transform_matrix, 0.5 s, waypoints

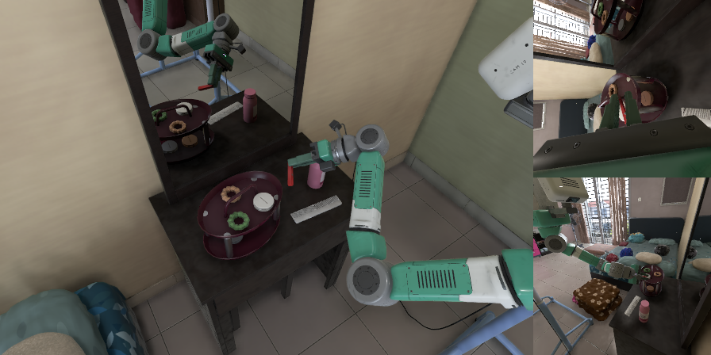R 585 143 216, 55 68 -48, 11 -63 -77, 12. Base. Camera 73 566 908, 55 -36 -75, -53 -85 1
matrix: 0.825 0.110 0.555 0.585 -0.371 -0.634 0.678 0.143 0.427 -0.765 -0.482 0.216; gripper: 0.012
base: 0.000 0.000 0.000

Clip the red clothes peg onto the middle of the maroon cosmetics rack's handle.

matrix: 0.673 0.637 0.376 0.578 -0.075 -0.447 0.891 0.196 0.736 -0.628 -0.254 0.259; gripper: 0.010
